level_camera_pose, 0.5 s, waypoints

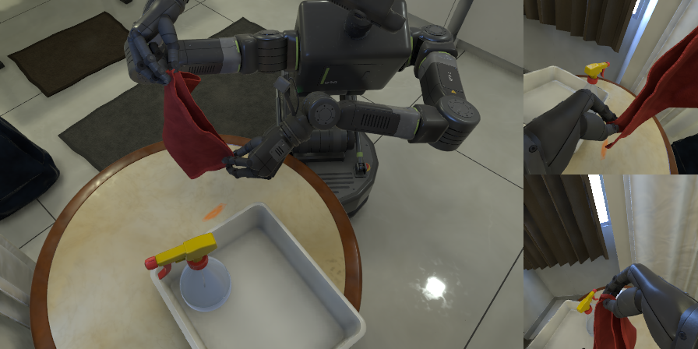R -165 471 536, 33 62 -71, -83 -17 -53, 0, tips 14 37 125, 23 51 124, 6 52 123, -10 43 56, -22 42 51. L -68 688 511, -79 58 21, 26 1 96, 0, tips 14 -37 126, 23 -48 125, 7 -50 126, -10 -43 56, -22 -42 51. Camera 1581, 0 82 57, 100 0 0
R459618384533562429417483447000t500500500i500500500m500500500r500500500l500500500 L483672378421558521526501596000t500500500i500500500m500500500r500500500l500500500

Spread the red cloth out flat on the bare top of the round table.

R446625379548554431425485436000t502509497i499497499m500498499 L493647385421557522526500596000t502479492i498508496m499508495
